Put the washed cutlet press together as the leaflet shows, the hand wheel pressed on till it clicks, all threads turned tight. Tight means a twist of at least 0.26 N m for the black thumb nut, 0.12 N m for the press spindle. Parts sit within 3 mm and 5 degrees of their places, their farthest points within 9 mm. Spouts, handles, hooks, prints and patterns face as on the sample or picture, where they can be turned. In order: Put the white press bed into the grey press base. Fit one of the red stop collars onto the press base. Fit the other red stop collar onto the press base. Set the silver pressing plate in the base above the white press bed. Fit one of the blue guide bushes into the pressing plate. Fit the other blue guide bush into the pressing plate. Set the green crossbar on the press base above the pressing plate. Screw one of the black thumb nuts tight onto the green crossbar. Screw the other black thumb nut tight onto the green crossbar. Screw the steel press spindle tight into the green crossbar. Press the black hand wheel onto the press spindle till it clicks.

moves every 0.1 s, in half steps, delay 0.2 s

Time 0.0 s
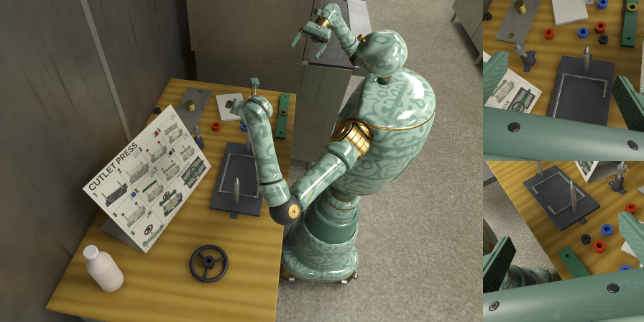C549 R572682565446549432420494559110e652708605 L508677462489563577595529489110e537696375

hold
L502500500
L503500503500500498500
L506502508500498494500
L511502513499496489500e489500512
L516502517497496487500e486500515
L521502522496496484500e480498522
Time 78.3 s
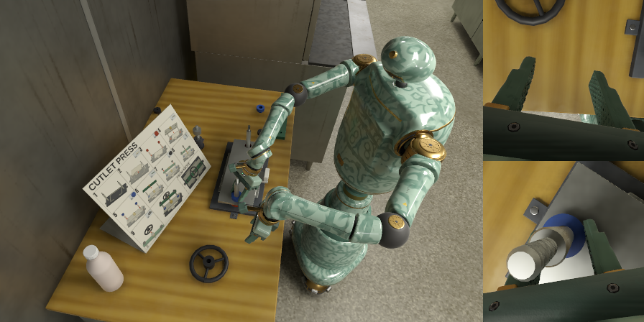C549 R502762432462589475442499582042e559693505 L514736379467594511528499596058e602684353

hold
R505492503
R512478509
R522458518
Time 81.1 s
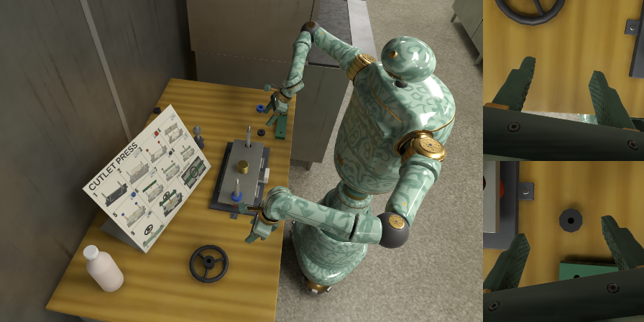C549 R536751538454589498494500600077e587678602 L514736379467594511528499596058e602684353

R491504607502516500500
R490504603502516500500
R491506601500516500500
R492504587500514500500
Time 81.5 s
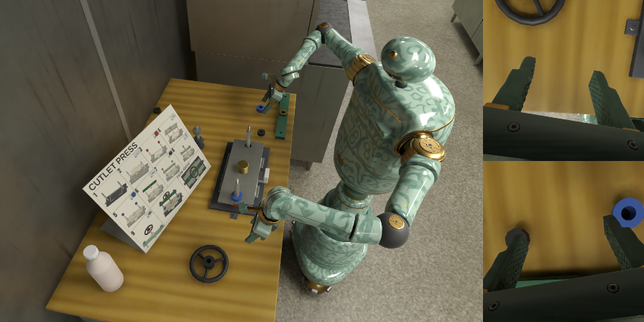C549 R534752560455589503506500600081e605683611 L514736379467594511528499596058e602684353

R496502563502510500500
R499502537502506500503
R500500516
R499498504
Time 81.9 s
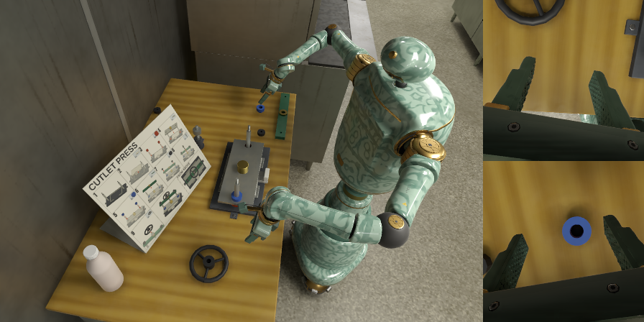C549 R532753579455589508516500599081e616686613 L514736379467594511528499596058e602684353

hold
hold
hold
hold
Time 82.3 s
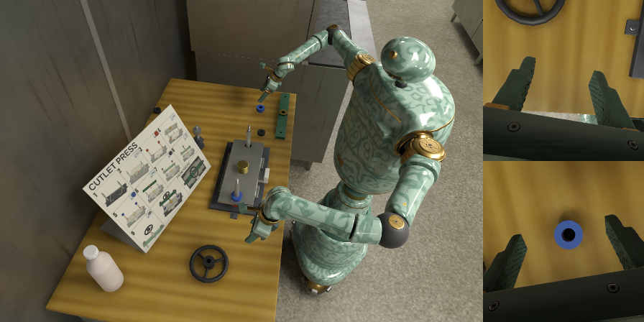C549 R532753581455589508517499599084e616686613 L514736379467594511528499596058e602684353

R502514499500500500492
R502532499500500500479
R504550499
R504560499
R504562499
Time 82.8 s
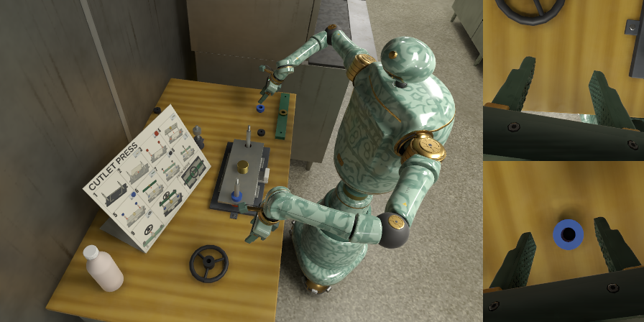C549 R532758580455589508517499599063e615686613 L514736379467594511528499596058e602684353

R502556500
R502540500
R502528500500500500497
R502514500
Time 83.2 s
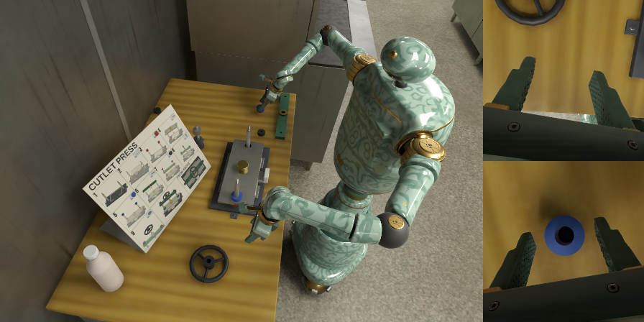C549 R533771581456589509517499599063e610686612 L514736379467594511528499596058e602684353

hold
hold
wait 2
R500500500500500500460
R500500500500500500460
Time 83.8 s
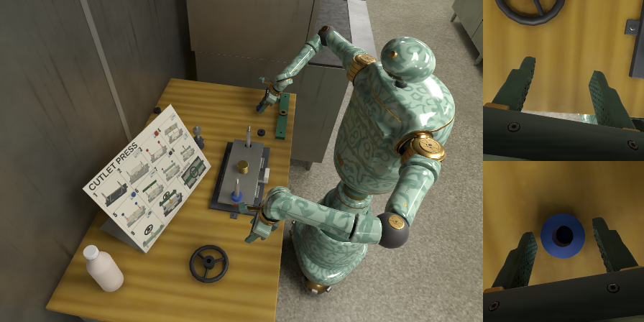C549 R533773580455589509517499599060e608686612 L514736379467594511528499596058e602684353

R502500500500500500460
R502500499500500500490
R502490499500500500490
R500472500500500500490
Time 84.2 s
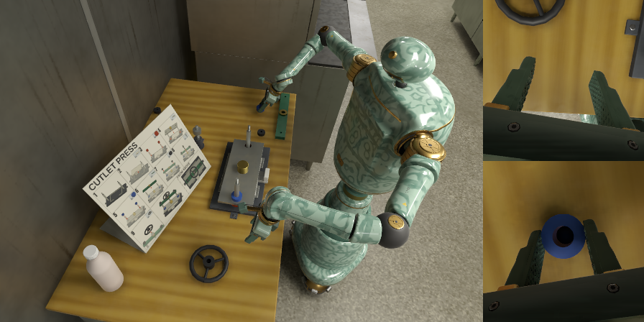C549 R533773581455589509517499599041e608686612 L514736379467594511528499596058e602684353

R497450489500498500500
R496434468500494500500
R492432442500488500500
R490440419500484500500
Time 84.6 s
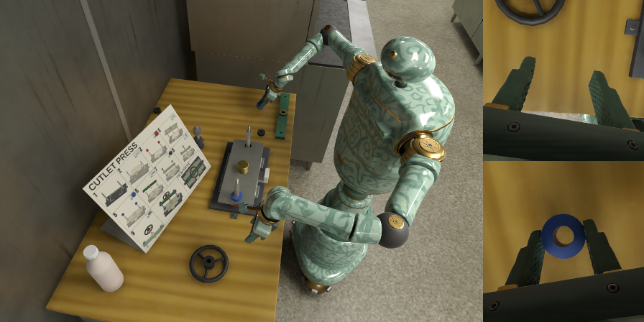C549 R533766579455589508516499599041e611686612 L514736379467594511528499596058e602684353

R487448404500480500500
R486450400500480500500
R486448400498480500500
R486448401498480500500
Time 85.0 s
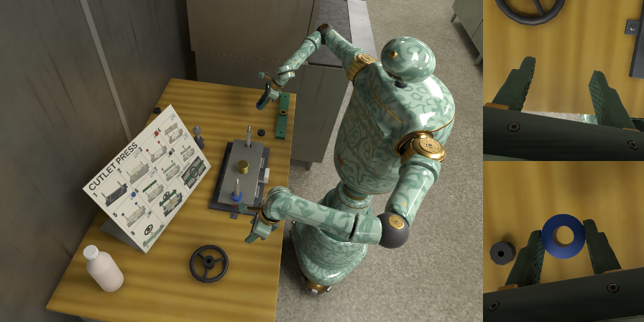C549 R530753561455589503503499600041e605684611 L514736379467594510528499596058e602684353

R486448400500478500500
R488448400500478500500
R488448402500480500500
R488448402498480500500
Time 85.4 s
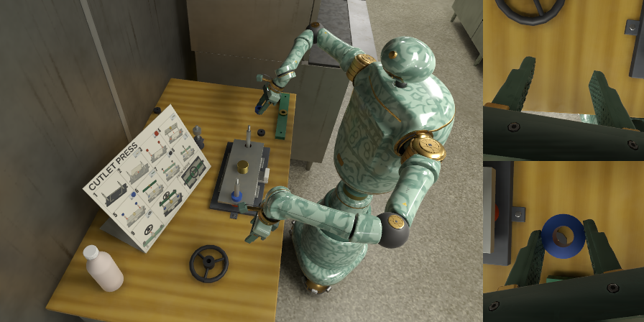C549 R528743539455589496488499599041e591679604 L514736379467594510528499596058e602684353

R487450404498480500500
R489450406500480500500
R492458419500482502500
R493468440498488501500
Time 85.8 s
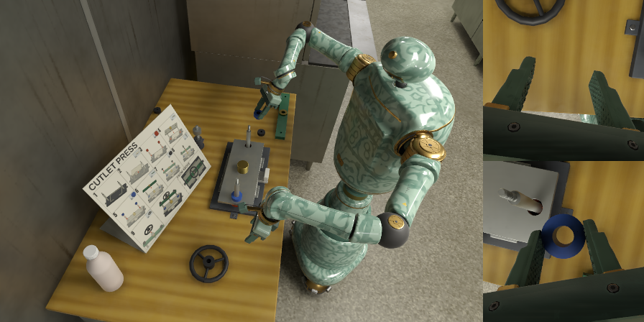C549 R525732519457589489474499596041e577674593 L514736379467594510528499596058e602684353

R496480466498492500500
R500492485
hold
hold
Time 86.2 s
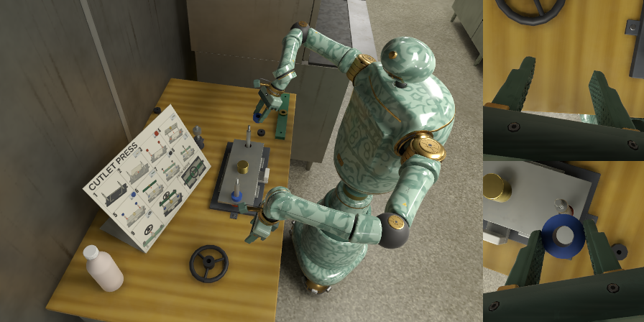C549 R524726507458589485465499594041e570670585 L514736379467594511528499596058e602684353

hold
hold
hold
R501500502
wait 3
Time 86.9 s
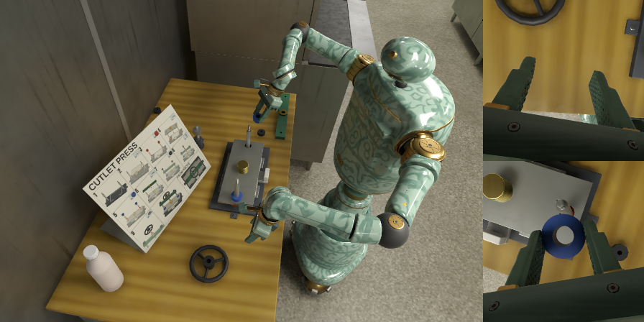C549 R523726507458589485466499594041e569670584 L514736379467594511528499596058e602684353

R490500498
R479502493
R472504489
R469506486
R470506488
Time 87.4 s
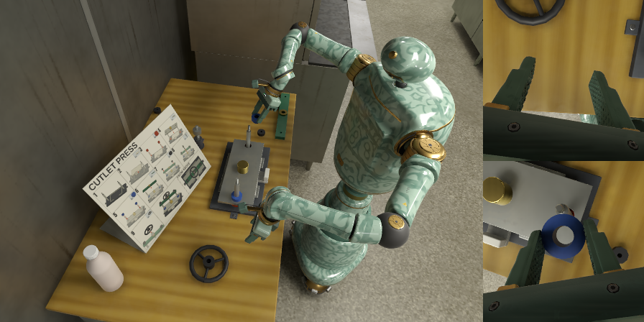C549 R521726507458589485466499594041e568670583 L514736379467594511528499596058e602684353

R476506490
R487514495
R496526499
R500534502
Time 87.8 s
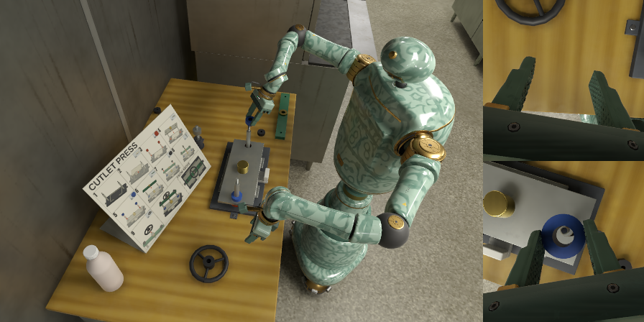C549 R515728504458589485466499594041e565671579 L514736379467594511528499596058e602684353

R502536500
R502528500
R502522500
R502514500
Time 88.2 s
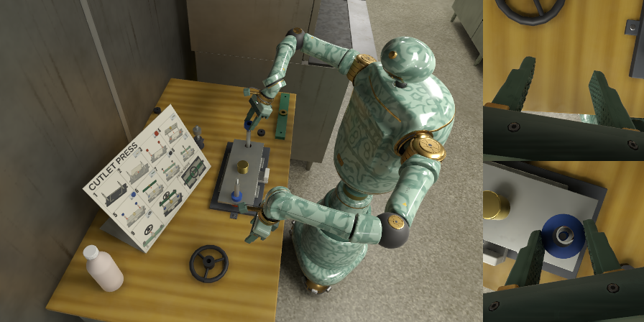C549 R514735504458589485466499594041e565674579 L514736379467594511528499596058e602684353

R502512500e499500498
hold
hold
hold
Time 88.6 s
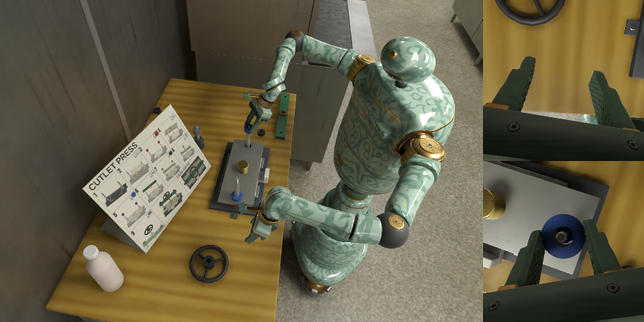C549 R514739504457589485465499594041e564676579 L514736379467594511528499596058e602684353

hold
R500514500
R500532500
R502552500
R502562500500500502500
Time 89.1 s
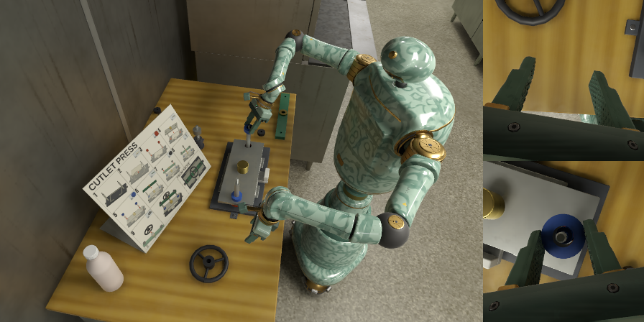C549 R514740504458589485465499594041e564676578 L514736379467594511528499596058e602684353

R502568500
R502562500
R502550500
R502538500
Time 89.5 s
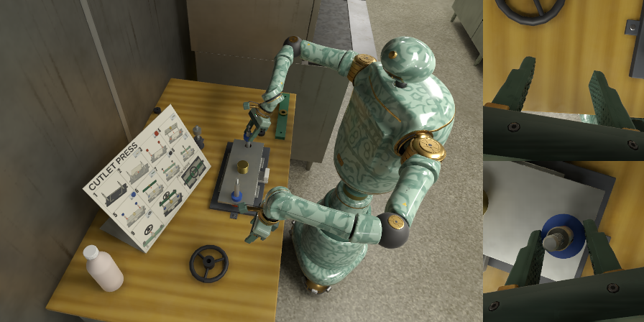C549 R514751504457589485465499594041e563684577 L514736379467594511528499596058e602684353

R502528500
R502520500
R500510500
hold
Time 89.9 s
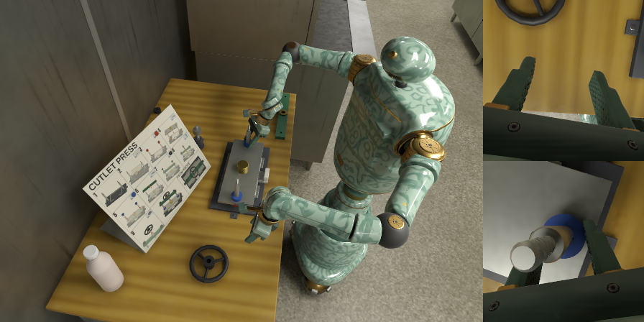C549 R514761504457589485465499594041e563689576 L514736379467594511528499596058e602684353

hold
hold
R502504500500500498517
hold
R500502500500500500500
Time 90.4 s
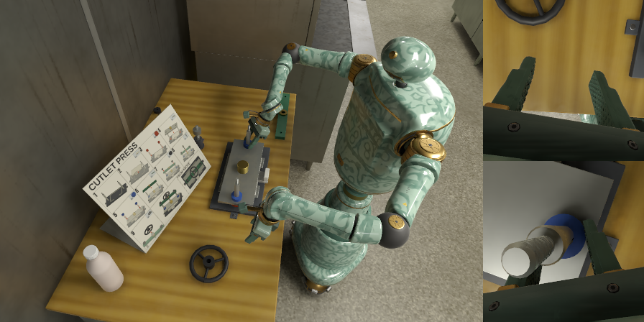C549 R514763504457589485465499594041e563689576 L514736379467594511528499596058e602684353

hold
R506492501
R515478506e505482512
R528456511e511468521
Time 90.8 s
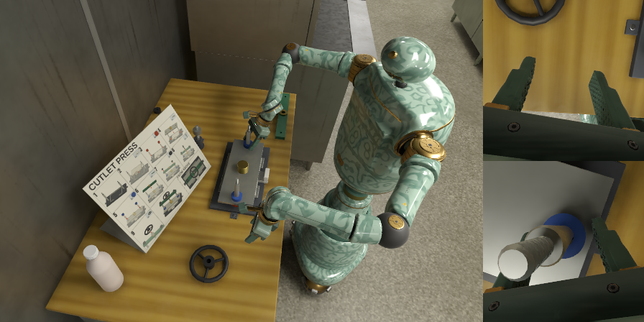C549 R515763504457589485465499594058e563690576 L514736379467594511528499596058e602684353

R542438515e517462529
R551434525500510500503e523464533
R557442543499528498500e528468536
R556462564499548498503
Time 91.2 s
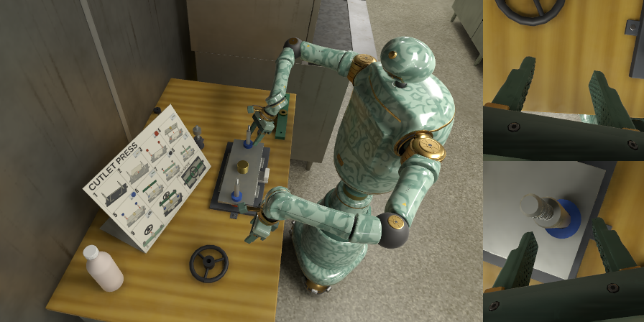C549 R520755506457589485466499594058e565684580 L514736379467594511528499596058e602684353

R552486581499566498500
R547500590497578495505
R549506593497584495500
R550508593499584496504
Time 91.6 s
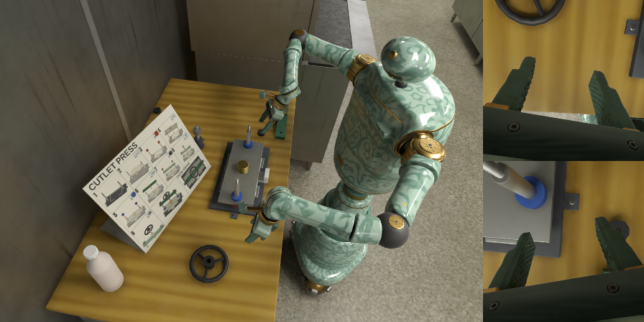C549 R531747518455589498497501600064e571680588 L514736379467594511528499596058e602684353

R553508592499584496500
R553506590499584496505e533498531
R553506590499584496500
R553506590499584496504
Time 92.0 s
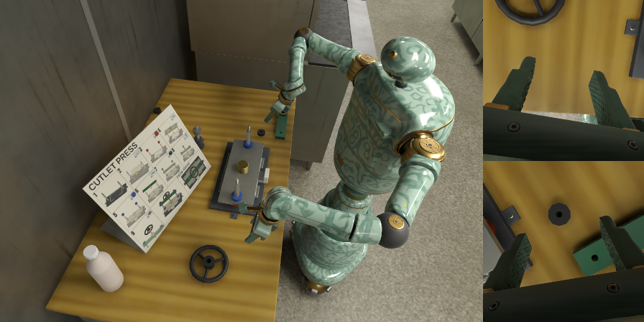C549 R542748538463591521555503584073e578681595 L514736379467594511528499596058e602684353

R556508589499584496500
R555508584499582496504
R553506582499580496500
R546506570499568498500
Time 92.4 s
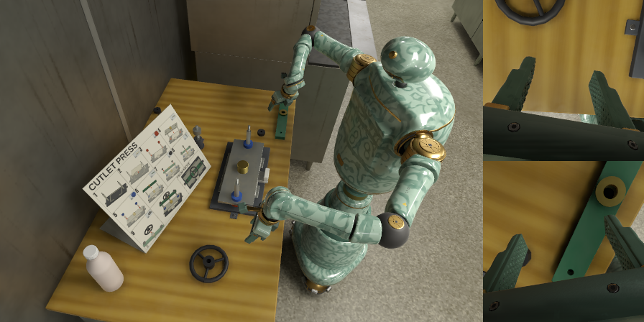C549 R553750557483592536593502537082e588682603 L514736379467594511528499596058e602684353

R533504550499550498500
R521502530500530498500
R511500513500514498500
R503498503500504500503
